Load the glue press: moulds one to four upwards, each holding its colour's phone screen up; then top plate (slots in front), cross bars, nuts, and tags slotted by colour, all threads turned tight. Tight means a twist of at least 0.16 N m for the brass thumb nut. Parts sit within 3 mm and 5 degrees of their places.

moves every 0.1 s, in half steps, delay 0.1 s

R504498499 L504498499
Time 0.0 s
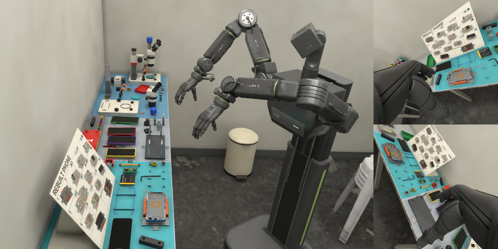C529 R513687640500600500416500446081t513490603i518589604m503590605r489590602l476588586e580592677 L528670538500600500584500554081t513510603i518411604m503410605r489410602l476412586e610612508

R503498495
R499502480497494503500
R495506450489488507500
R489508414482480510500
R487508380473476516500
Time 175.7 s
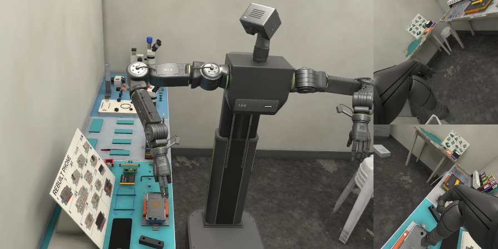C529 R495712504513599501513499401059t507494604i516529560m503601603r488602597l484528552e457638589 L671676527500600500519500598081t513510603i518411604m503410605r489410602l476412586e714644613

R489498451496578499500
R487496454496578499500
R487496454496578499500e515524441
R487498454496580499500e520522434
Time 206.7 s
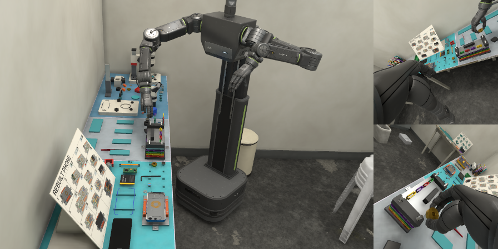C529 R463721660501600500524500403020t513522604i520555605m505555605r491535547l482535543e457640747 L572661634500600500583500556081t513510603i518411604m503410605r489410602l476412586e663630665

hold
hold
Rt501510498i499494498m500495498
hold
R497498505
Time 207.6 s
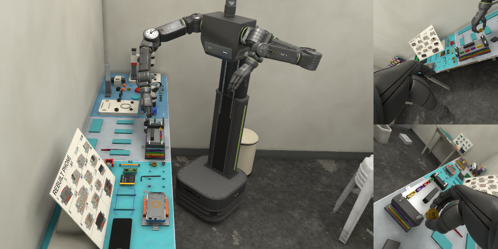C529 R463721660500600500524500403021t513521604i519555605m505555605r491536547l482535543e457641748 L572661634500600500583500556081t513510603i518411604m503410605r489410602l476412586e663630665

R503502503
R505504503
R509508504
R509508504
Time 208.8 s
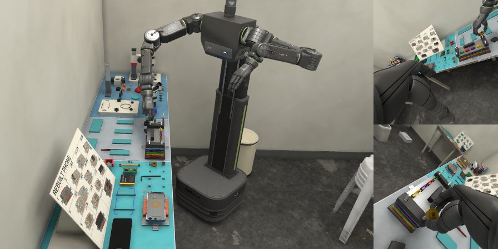C529 R465726661500600500524500403021t513521604i519555605m505555605r491536547l482535543e458643746 L572661634500600500583500556081t513510603i518411604m503410605r489410602l476412586e663630665

R500512502
R501512504
R501512504
R499512504
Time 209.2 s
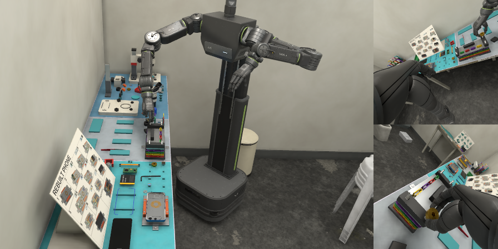C529 R465728661500600500524500403021t513522604i519555605m505555605r491536547l482535543e459645746 L572661634500600500583500556081t513510603i518411604m503410605r489410602l476412586e663630665

R499512504t499511497i500494498m500496499
R501510504500502500500
R500508502500518500500
R500504502500536500500
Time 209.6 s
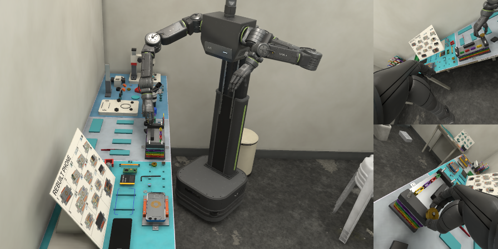C529 R465730661500600500522500403021t512522604i520555605m505556605r491536547l482535543e460646746 L572661634500600500583500556081t513510603i518411604m503410605r489410602l476412586e663630665

R501500504500548500500t501509498m500494498e500466482
R501498504500552500500t502511498
R501500504500570500500i498493498
R498498502498590500500t504512497m500493498
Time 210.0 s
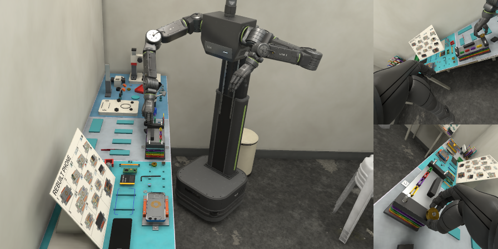C529 R465731661500600501495501400021t511522604i521555605m505556605r491536547l482535543e460642743 L572661634500600500583500556081t513510603i518411604m503410605r489410602l476412586e663629665

R497496503496578501500t505514497i498492498
R497496503496546501500t505514496m500492497
R498498502
Ri498491497
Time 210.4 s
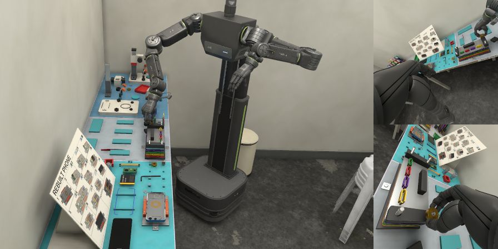C529 R465730661500600500456500410020t513522604i520555605m505555605r491536547l482535543e461650747 L572661634500600500583500556081t513510603i518411604m503410605r489410602l476412586e663629666

hold
Rt502513497i499493498m500494498
R499498496500498500500t501505499i500497499m500498499
R501500485500496500500t500499500i500501500m500501500
R515500468500494500500i500502500e520496463
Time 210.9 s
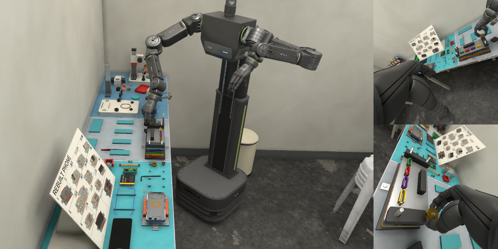C529 R465731660500600500456500410021t513521605i520555605m505555605r491536547l482535543e461651747 L572661634500600500583500556081t513510603i518411604m503410605r489410602l476412586e663629665

R533500454500492500500t501501499i500503500m500503500
R541498481500492500500t502503499i500503500m500503500
R537498527498492500500
R502498555498492500500t500502500m500502500r500498502l500500502
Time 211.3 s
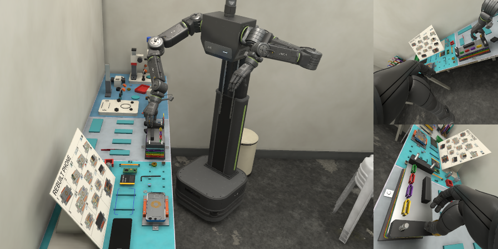C529 R469731654500600501460500408027t513518604i520557605m505557605r491536547l482535543e465650741 L572661634500600500583500556081t513510603i518411604m503410605r489410602l476412586e663629665

R463498554498492500500i500501500r500498503l500499503
R438498551500492500500r500498504l500498505
R434500554502494500500r500500505e470478540
R447502520502494500500i499498500m499494499l501499503e488480509
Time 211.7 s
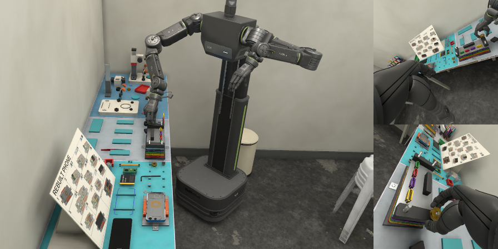C529 R466730662499600499465499406031t513519604i521561605m506564606r492534550l482534546e460650749 L572660634500600500583500556081t513510603i518411604m503410605r489410602l476412586e663629665

R467502471502494500500i498490499r500500502e515486460
R502498446500492500500i499491499r500500501e530496442
R539496454500492500500i500498500r500500501l500500501e526502453
R561498464500492500500m500501500r500500501e525506464
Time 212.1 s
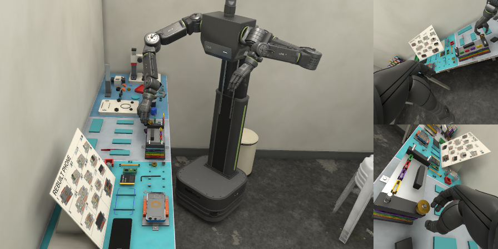C529 R460731661500600500469500405027t513519604i520558605m505559605r492534554l482532549e460647747 L572660634500600500583500556081t513510603i518411604m503410605r489410602l476412586e663629665

R567498462498492500500i500502500e528508463
R557498491498492498500t508506500i500501500
R538498532498494500500t508512500
R496500554500494500500t503506500
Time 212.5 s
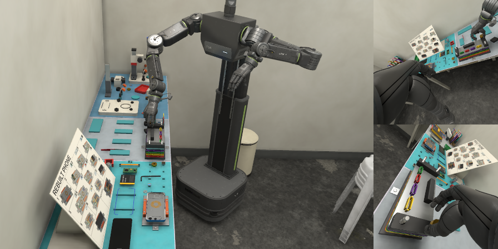C529 R470731655500600500474500404031t511515605i520559605m505559605r492534555l482532550e464648741 L572660634500600500583500556081t513510603i518411604m503410605r489410602l476412586e663629665

R457500547500494500500t500501500
R432498542500492500500r500500501
R428500545500492500500m500498500e476474528
R446502514500492500500m499494499
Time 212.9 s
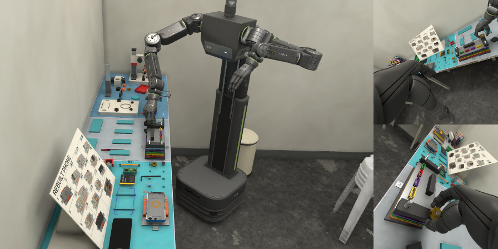C529 R466731663500600500478500402030t513520605i521561606m506564606r492534555l482532550e459647748 L572661634500600500583500556081t513510603i518411604m503410605r489410602l476412586e663629665

R470502466500494500500i498490499
R510498446500494500500i499491499m500499500
R546494459500494500500i500498500
R566498473500492500500
